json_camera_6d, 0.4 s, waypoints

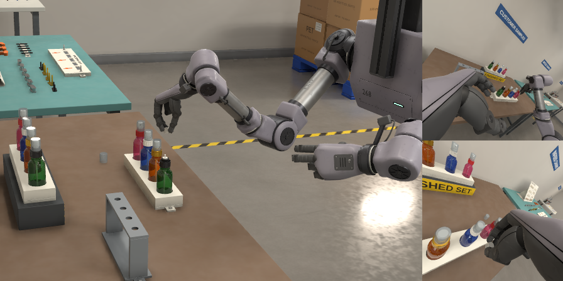R -125 -38 1905, -6 93 35, -86 -23 46, 8, tips 15 34 124, 21 58 125, 5 57 126, -12 43 56, -28 40 51. L 233 26 1509, -27 -1 96, 96 -5 27, 63, tips 15 -8 125, 24 -86 125, 5 -86 126, -11 -40 66, -27 -38 59. Base. Camera 787, 5 -94 -35
{"right": {"position": [-0.125, -0.038, 1.905], "rotation": [-0.512, 0.276, -0.814, -0.857, -0.230, 0.461], "gripper": 0.008, "thumb": [0.015, 0.034, 0.124], "index": [0.021, 0.058, 0.125], "middle": [0.005, 0.057, 0.126], "ring": [-0.012, 0.043, 0.056], "little": [-0.028, 0.040, 0.051]}, "left": {"position": [0.233, 0.026, 1.509], "rotation": [-0.042, -0.999, -0.020, 0.961, -0.046, 0.272], "gripper": 0.063, "thumb": [0.015, -0.008, 0.125], "index": [0.024, -0.086, 0.125], "middle": [0.005, -0.086, 0.126], "ring": [-0.011, -0.040, 0.066], "little": [-0.027, -0.038, 0.059]}, "base": [0.000, 0.000, 0.000]}

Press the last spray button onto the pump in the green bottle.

{"right": {"position": [-0.124, -0.052, 1.857], "rotation": [-0.225, 0.333, -0.916, -0.972, -0.136, 0.189], "gripper": 0.000, "thumb": [0.016, 0.044, 0.121], "index": [0.021, 0.054, 0.124], "middle": [0.005, 0.052, 0.124], "ring": [-0.012, 0.042, 0.056], "little": [-0.028, 0.040, 0.051]}, "left": {"position": [0.233, 0.026, 1.509], "rotation": [-0.045, -0.999, -0.022, 0.960, -0.050, 0.274], "gripper": 0.063, "thumb": [0.015, -0.008, 0.125], "index": [0.024, -0.087, 0.125], "middle": [0.005, -0.086, 0.126], "ring": [-0.012, -0.041, 0.065], "little": [-0.027, -0.038, 0.059]}, "base": [0.000, 0.000, 0.000]}
